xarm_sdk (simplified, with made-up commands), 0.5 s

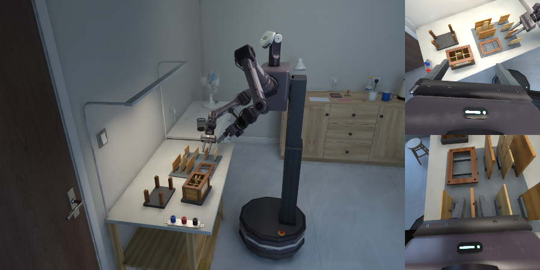R 495 124 76, 2 75 -66, 100 -2 0, 32. L 269 512 376, 65 -21 -73, -38 -92 -8, 110. Base. Camera -37 1941 1055, 27 -87 -41, -96 -27 -4
right.set_servo_cartesian([494.7, 124.4, 76.3, -179.7, -48.4, 88.4])
right.set_gripper_position(249)
left.set_servo_cartesian([269.4, 511.7, 376.3, -173.9, -42.6, -26.8])
left.set_gripper_position(850)
base.move(0.0, 0.0, 0.0)

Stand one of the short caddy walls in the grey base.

right.set_servo_cartesian([494.1, 124.2, 76.5, -179.8, -48.3, 88.4])
right.set_gripper_position(10)
left.set_servo_cartesian([269.5, 511.7, 376.3, -173.8, -42.6, -26.9])
